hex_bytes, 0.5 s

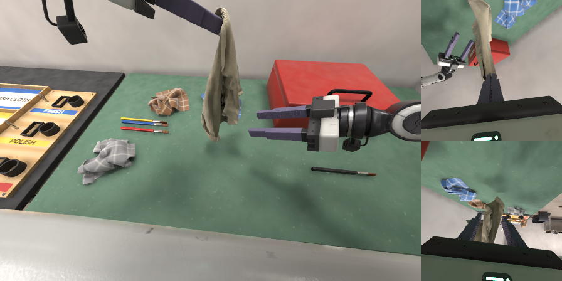R 129 300 272, -79 47 40, -45 1 -89, 60. L 4 93 326, 78 47 42, -48 0 88, 2. Base. Head 6 54. Camera 1268, 0 81 58, 100 0 0

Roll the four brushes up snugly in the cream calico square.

800800800800800800883800800800800800800FFF800800800800800
